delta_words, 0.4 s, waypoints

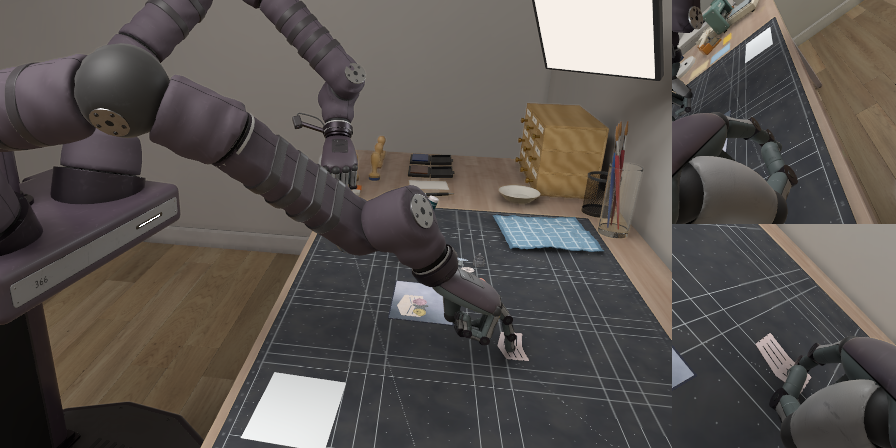R 197 497 742, 1 100 0, 99 -1 11, 0, tips 33 82 97, 20 120 138, 5 31 68, -9 30 61, -22 31 56. L -5 434 1189, 0 100 0, -2 0 100, 0, tips 32 -81 98, 22 -121 137, 5 -32 67, -9 -30 61, -22 -31 56. Camera 509, 1 37 93, 100 -2 0

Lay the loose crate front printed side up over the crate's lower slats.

R left 29 down 2 near 46 tipleft 1t500500499i505502499m500500500r500500500l500500500 L right 0 tipaway 0t500500500m500500500l500500500
